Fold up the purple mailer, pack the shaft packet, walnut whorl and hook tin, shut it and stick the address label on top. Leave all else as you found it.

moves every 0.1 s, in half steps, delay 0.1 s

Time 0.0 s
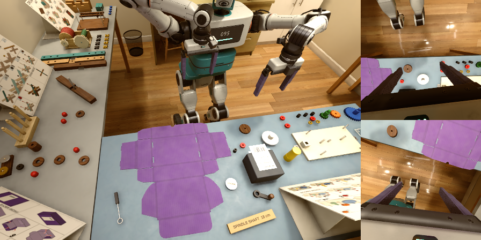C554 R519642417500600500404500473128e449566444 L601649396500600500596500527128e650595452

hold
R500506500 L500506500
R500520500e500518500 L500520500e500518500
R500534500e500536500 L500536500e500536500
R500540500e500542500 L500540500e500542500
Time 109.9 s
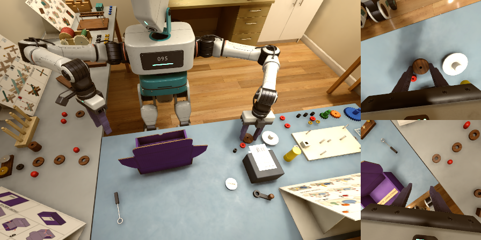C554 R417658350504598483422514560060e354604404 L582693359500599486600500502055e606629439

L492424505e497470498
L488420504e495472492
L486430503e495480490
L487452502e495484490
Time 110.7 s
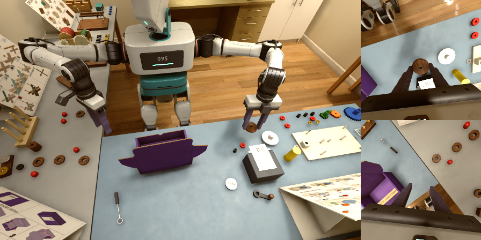C554 R417658350504598483422514560060e354604404 L579671360500599486600500502055e605622437

L492500498
L453498485500496500500
L412496472500494500500
L389496467500494500500
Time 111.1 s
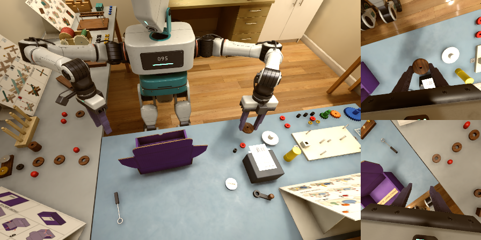C554 R417658350504598483421514560060e354604404 L572671358501599486600500504055e604622435

L383496466499494502500e457480429
L381496465499492502500e447476425
L381496465499492502500
L381496465499494502500
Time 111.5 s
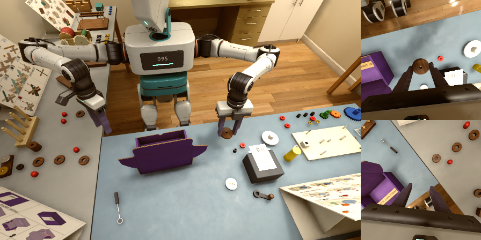C554 R417658350504598483422514560060e354604404 L546670350501599487600500510055e594617418

L381496465499494502500
L381496465500494500500
L381496465498494499500
L383496466497492501500
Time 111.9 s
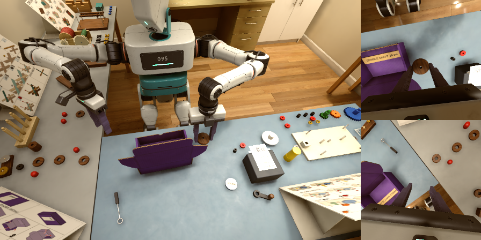C554 R417658350504598483422514560060e354604404 L519669342502599487599499515055e576614402

L387496466497492501500
L401500470499496502500e411490469
L421508475499498502500
L450528481
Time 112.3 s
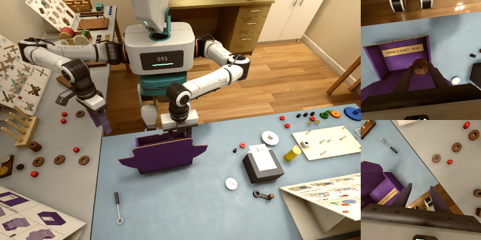C554 R417658350504598483422514560060e354604404 L496669336503599487598500520055e554612392

L477550488
L493568493
L499578495
L502576497
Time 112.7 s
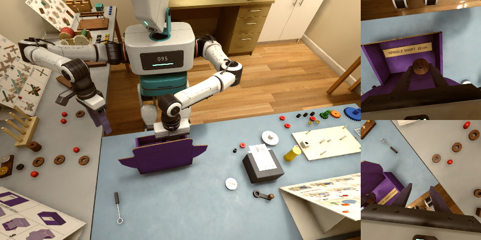C554 R417658350504598483421514560060e354604404 L490681333503599487598500520055e547617389

L502566497
L501544498
L500524500500500500515
L500510500
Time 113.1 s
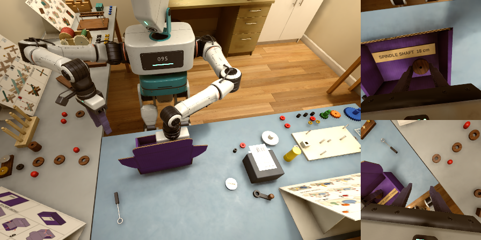C554 R417658350504598483421514560060e354604404 L491693333503599487598500520055e548624388

hold
hold
L500498500
L500494500
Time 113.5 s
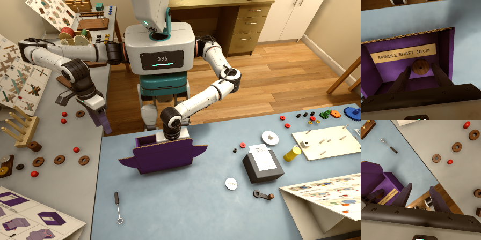C554 R417658350504598483422514560060e354604404 L491694333503599487598500520070e548625388

L500484500
L500456504
L499424509
L502406513498496499500
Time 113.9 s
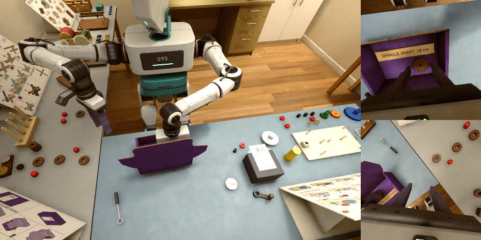C554 R417658350504598483422514560060e354604404 L491687334502599487598500520070e548622388

L512406519497494498508
L547434522495494497500
L586466524497492498500
L614488525497492498500
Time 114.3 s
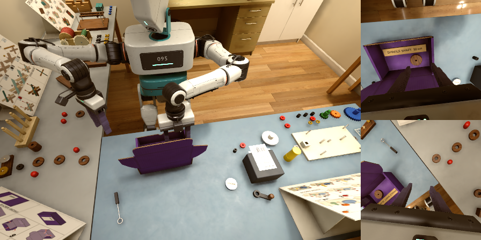C554 R417658350504598483422514560060e354604404 L498670338505598483597499524070e553613391

L625498525497492498500
L628502524497492498500
L627502522497492498500e590502564
L627502519497490498500e578506564
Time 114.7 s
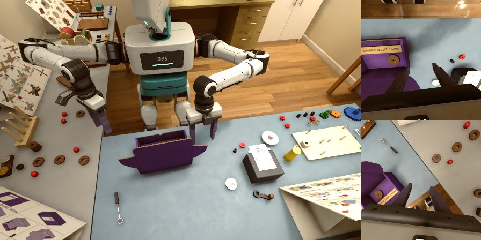C554 R417658350504598483421514560060e354604404 L525669343507598480595500530078e576613402

L618502511497490498500e565516559
L591510474497492498500e530512528
L564514429495492497500
L542516397496492495500
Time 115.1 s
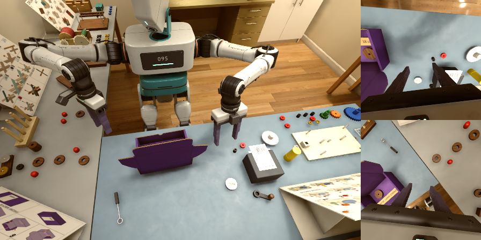C554 R417658350504598483422514560060e354604404 L549671340509597477593500536078e590616414

L528518381495492497500
L514526377493492496500
L505532384492492498500
L491534408492494498500
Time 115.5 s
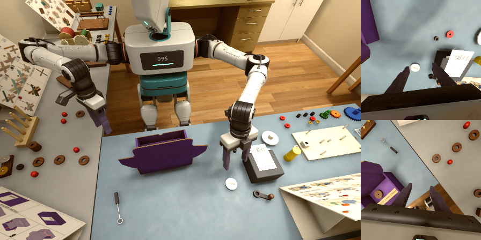C554 R417658350504598483422514560060e354604404 L554676315512596475591500542078e578618402

L482532437
L485518467497498498500
L493506489
hold
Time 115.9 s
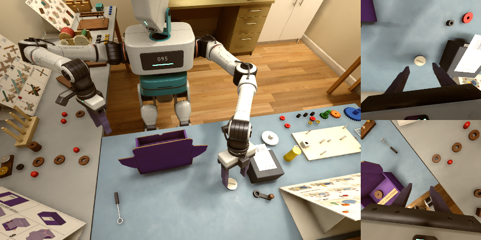C554 R417658350504598483421514560060e354604404 L552681304514595473589500545078e564622394

hold
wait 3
L498500499
hold
hold
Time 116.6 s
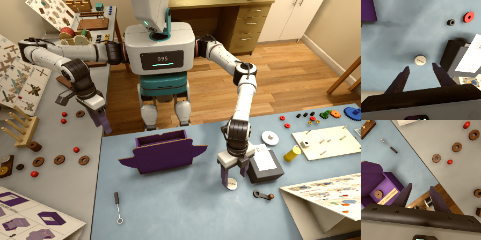C554 R417658350504598483422514560060e354604404 L552681303514595473590500545078e564622394

hold
L502526497
L504552493
L506556494
L505542496497498501460
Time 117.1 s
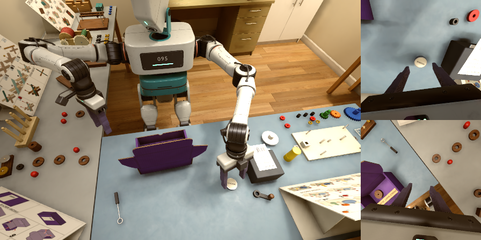C554 R417658350504598483422514560060e354604404 L552687303514595473590500545078e564625393

L501530498
L500520500500500500500
L500510500
hold
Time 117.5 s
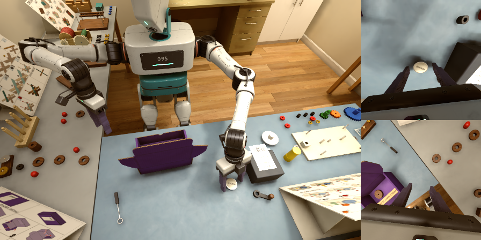C554 R417658350504598483422514560060e354604404 L552694302514595472589500545078e565628393

hold
L500500500500500500490
L500500500500500500490
L500496500500500500490
L500490500
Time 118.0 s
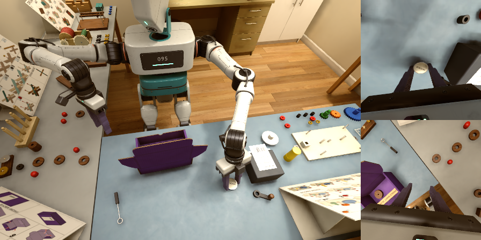C554 R417658350504598483422514560060e354604404 L553694302514595472589500545048e565629393

L499472502
L496450507
L495432509
L496422507
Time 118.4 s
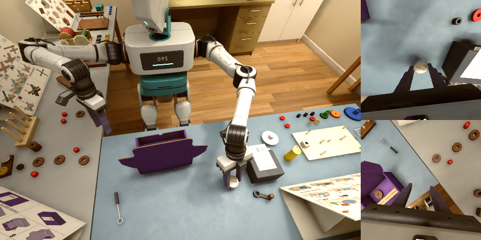C554 R417658350504598483422514560060e354604404 L552686303514595472589500545048e565626394

L497428505
L499442502
L500462500
L500484500
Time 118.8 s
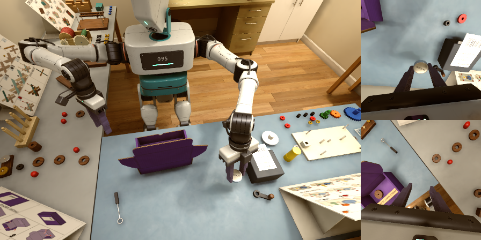C554 R417658350504598483422514560060e354604404 L552672304514595472589501545048e564618394

hold
hold
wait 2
L502500501
hold
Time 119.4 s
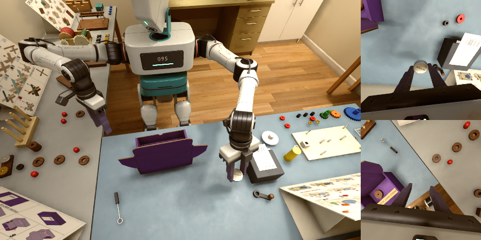C554 R417658350504598483421514560060e354604404 L552671304514595472589500545048e563617394

hold
hold
L487500537500502500500
L475498576500506500500
L472496600500508500500
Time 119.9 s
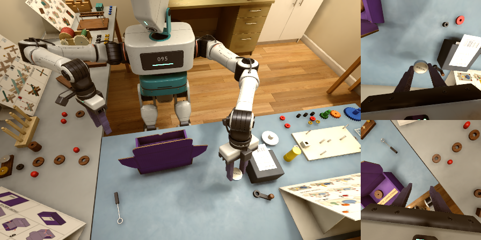C554 R417659350504598483422514560060e354604404 L550671307514595472590500545048e567617396

L466496608502508501500
L463498614503508502500e555488548
L462496613503508502500
L448498588504508500500
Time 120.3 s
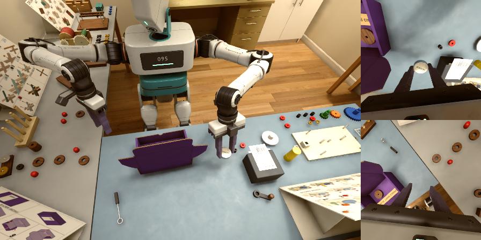C554 R417658350504598483422514560060e354604404 L543670330512595470592501539048e583615407

L427498551503508499500
L405498514503508499500
L391496487502510501500
L384498476502510501500
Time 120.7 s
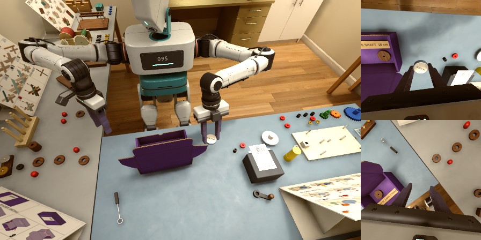C554 R417658350504598483422514560060e354604404 L528669343511595470594500533048e581613406

L383498473499508502500
L384496471497508501500
L384496471497510501500
L386496472499510502500
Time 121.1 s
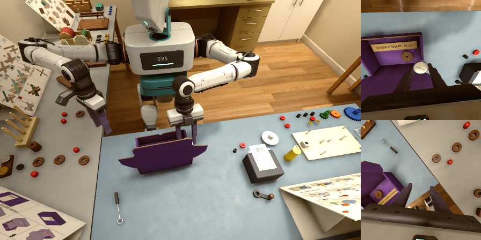C554 R417658350504598483422514560060e354604404 L502669337509595471596500527048e561612394

L388496472497508501500
L402500475497506501500
L421506480
L449524483
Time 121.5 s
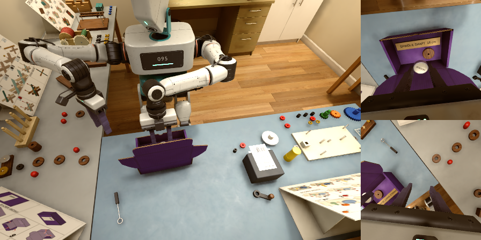C554 R417658350504598483422514560060e354604404 L478668332507595471598499521048e538612389

L474546489497502501500
L491564492
L499574495
L500574496
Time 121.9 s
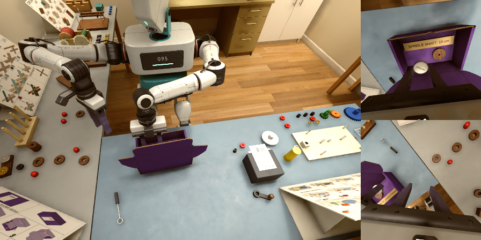C554 R417658350504598483421514560060e354604404 L470678329506595469598500520048e531616388

L502566497
L500548500
L500528500500500500514
L500512500
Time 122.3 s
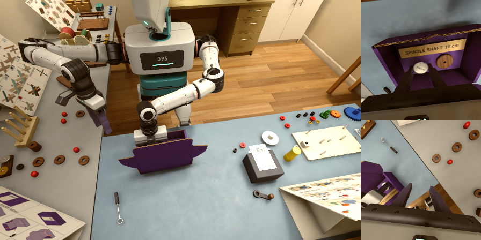C554 R417658350504598483421514560060e354604404 L470692328506595469598500520048e531624386

hold
hold
hold
L500496500
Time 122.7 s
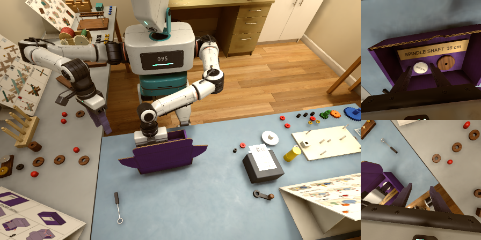C554 R417658350504598483422514560060e354604404 L470694328506595469598500520062e531624386

L500490500
L499466502
L499434506
L501410514502490508500
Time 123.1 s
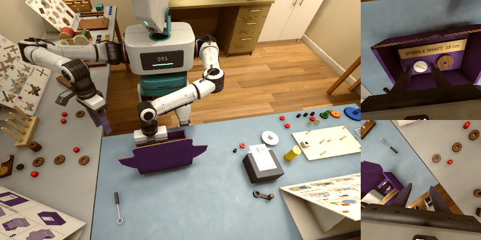C554 R417658350504598483422514560060e354604404 L470690328506595469598500520062e531623387

L506402520504476516478
L534424528506466520500
L570456538508460521500
L600482543509458524500
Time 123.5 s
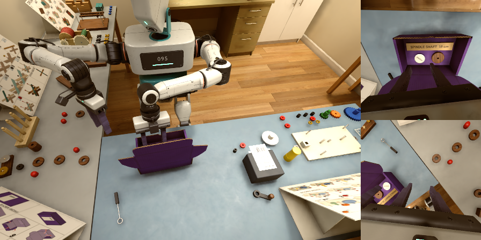C554 R417658350504598483422514560060e354604404 L473671333501596472593509536062e538614388

L616496545511460523500e636504539
L621502548513460522500e631512550
L622502549515458521500e623522559
L622504549515458521500e614524570
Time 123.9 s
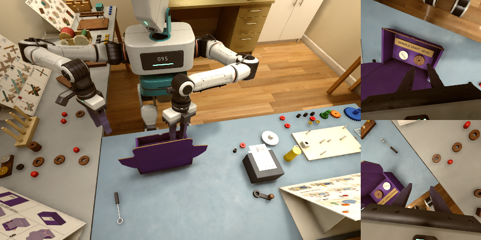C554 R417658350504598483421514560060e354604404 L497668343491597477575522563040e567615396

R501500498500500500480 L623504547516458519500e605524581
R520500475505514496500 L619500543519460519500e588520582
R546500439511534490500 L614494537519460519500
R556490417516546486500 L588472505519458519500
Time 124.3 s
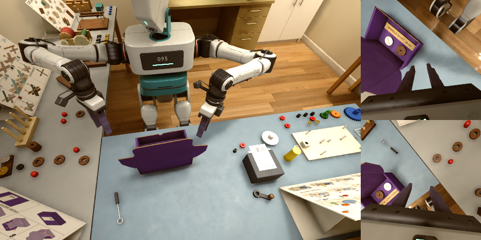C554 R419658348505599484424514564060e356603402 L524668353482597484547523585040e590619413

R553472410517550484500 L557444464520460517500
R536456414516550486500 L530426439519462514500
R522442422515546491500e584476458 L515424429519464511500
R521440431514542492500e588480463 L502434431517468510500
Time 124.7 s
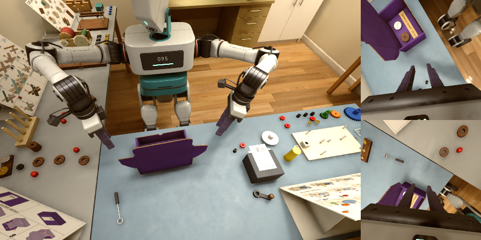C554 R430653329511599495454509588040e374598388 L538657347472596491516514598040e591617415

R533454443514538492500e593492463 L479456438515470509500
R541470452513536494500 L461476441515472509500
R546480460512534496500 L453486446514474508500
R548490468511528497500 L452494456510478506500
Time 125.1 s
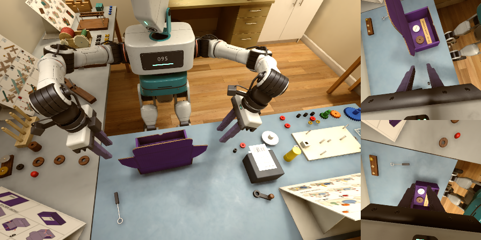C554 R436642316517599503483500599040e395596380 L535646333465594497492500600040e576611403

R543498479508522498500 L457500467507484504500
R523500489 L476502481503492502500
hold
R498498499
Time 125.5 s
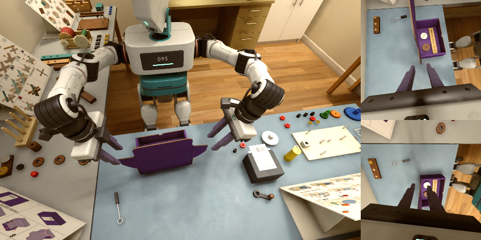C554 R445641311519598507499493600040e414600375 L526645326462592499480493598040e564609396

hold
R500508500500500500486 L498506499500498500486
R504532500 L488528497
R510550504 L479548496
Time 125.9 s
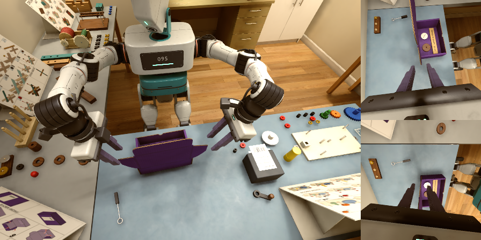C554 R445642311519598507499493600040e413600375 L526646326462592498479493598040e564610396

R510554504 L479552496
R510546504501502498481 L484544500500500500475
R508532502 L488530500
R504518500498500499495 L493518500500500500494
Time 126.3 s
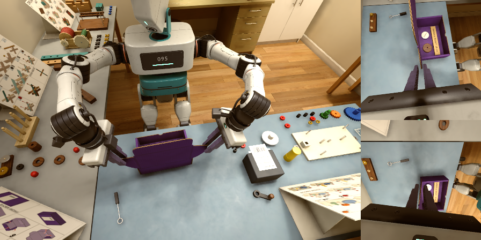C554 R447653312519598507499493600005e405603375 L522656326462593499479493598006e566615396

L496508500
R502506501500504500500 L497508501500494500500
R501506505502518501500 L494508506501478498500
R503506511501536503500 L491506515500456496500
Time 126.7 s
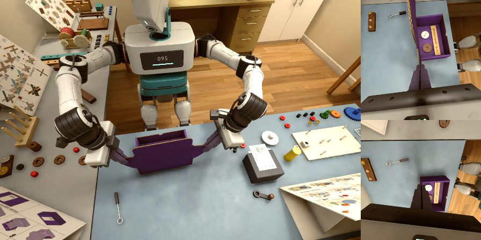C554 R447654312520598506501493600002e403603375 L521657326462593498477493597002e568616396

R505506519498556503500 L484506523499432495500
R509506524497570505500e453462530 L478506529500416493500
R511506528498574503500e470458531 L471506529500410493500
R514506527498576503500 L465506526499408495500e496454514
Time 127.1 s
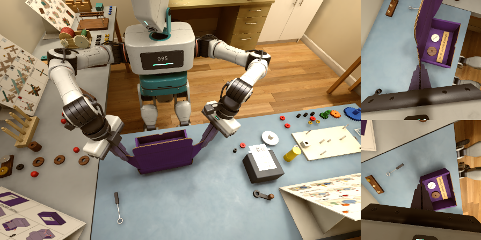C554 R448654316518598497540496592002e393597379 L518657331471594480435496576002e579614404

R519506523496580502500 L462508519499408495500
R524506519496584502500 L460508511498408496500
R526508511493584500500 L462510500495410497500
R526510504489580498500e529474511 L466512491490416496500
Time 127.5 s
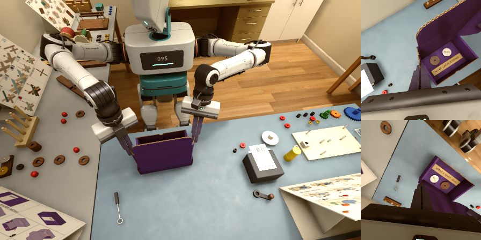C554 R452654322511598484585499552002e392588386 L511657336494593464401499515002e574604405

R519516500478558494500e502482513 L480518487479442496500
R508522498464528490500e468486522 L495524490464472494500
R501528498455510489500e449498523 L501532494456490492500
R497534498452504490500e449514511 L503536495453496488500
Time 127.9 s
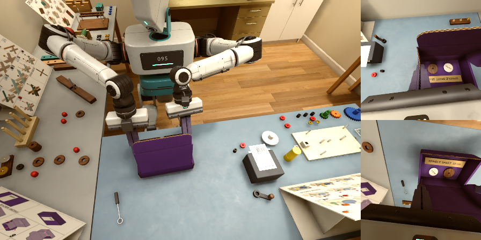C554 R456657322506593463599499513002e391583390 L505660334513585448404498472002e564598401

R496536495454500491500e454528498 L505538491454500486500
R498536496458498493500e463544484 L506536490458502488500
R498532499465496495500e470552477 L509530494466504486500
R498526499473496495500e480544479 L508524498474508484500
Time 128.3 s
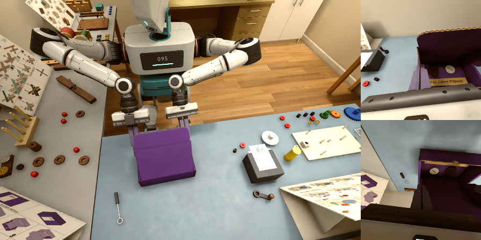C554 R456663322512572431599497514002e381589390 L506667332518559421403496475002e562600399

R498516499486498496500e493524489 L504514500486506489500
R500508500 L503506499
hold
hold
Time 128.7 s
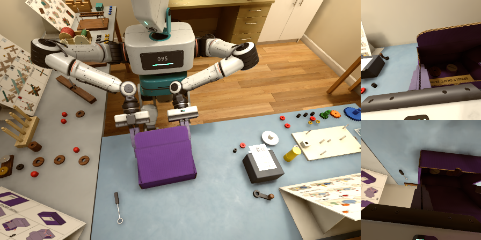C554 R456667322515561422599497516002e379595387 L507671332518547413402499480002e560603397

R499504502502500501514
hold
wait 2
R500502500501500498500
hold
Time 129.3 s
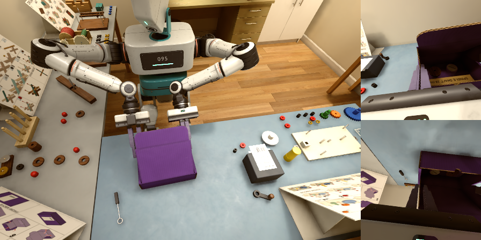C554 R456667322515562423599497516016e379595387 L507671332518547414402500479002e560603397

R498498499
R496496502
R494490510
R491482523
